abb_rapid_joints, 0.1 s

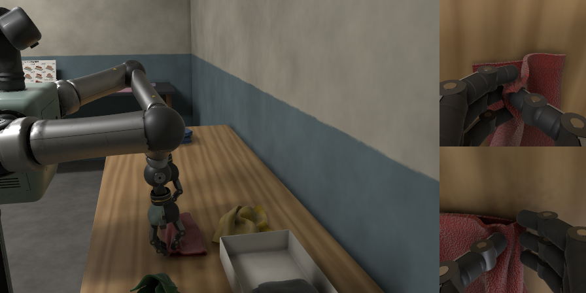R joints 99 14 -115 114 -67 -7 7, 431 -36 34, 9 0 -100, -100 0 -9, 11, tips 0 -15 145, 23 13 147, 0 14 146, -23 14 147. L joints 108 40 -120 122 -66 -3 -10, 451 191 72, 8 1 -100, 100 1 8, 2, tips 0 6 142, 23 -4 144, 0 -14 148, -23 -4 145. Torso joints 704. Base. Camera 377 -1132 674, 18 94 -29, 98 -19 0
T_ROB_R: MoveAbsJ [98.6,14.3,-114.6,113.6,-66.7,-6.5,7.4], vmax, fine, tool0;
T_ROB_R: g_MoveTo 11.0;
T_ROB_R: Set_thumb [0.0,-15.0,144.9];
T_ROB_R: Set_index [23.0,13.1,146.7];
T_ROB_R: Set_middle [0.0,13.8,146.5];
T_ROB_R: Set_ring [-23.0,13.5,146.9];
T_ROB_L: MoveAbsJ [107.8,39.6,-120.5,122.4,-66.4,-3.1,-10.1], vmax, fine, tool0;
T_ROB_L: g_MoveTo 2.3;
T_ROB_L: Set_thumb [0.0,5.9,142.1];
T_ROB_L: Set_index [23.0,-4.1,144.0];
T_ROB_L: Set_middle [0.0,-14.1,147.6];
T_ROB_L: Set_ring [-23.0,-4.4,144.8];
Set_torso [704.5];
Set_base [0.0,0.0,0.0];

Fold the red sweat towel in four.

T_ROB_R: MoveAbsJ [98.8,14.3,-114.4,114.1,-66.9,-6.5,7.8], vmax, fine, tool0;
T_ROB_R: g_MoveTo 18.2;
T_ROB_R: Set_thumb [0.0,-20.0,144.9];
T_ROB_R: Set_index [23.0,18.1,146.7];
T_ROB_R: Set_middle [0.0,17.8,146.5];
T_ROB_R: Set_ring [-23.0,17.5,146.9];
T_ROB_L: g_MoveTo 0.0;
T_ROB_L: Set_thumb [0.0,-3.1,138.1];
T_ROB_L: Set_index [23.0,-3.3,143.5];
T_ROB_L: Set_middle [0.0,-2.9,143.1];
T_ROB_L: Set_ring [-23.0,-1.4,143.8];
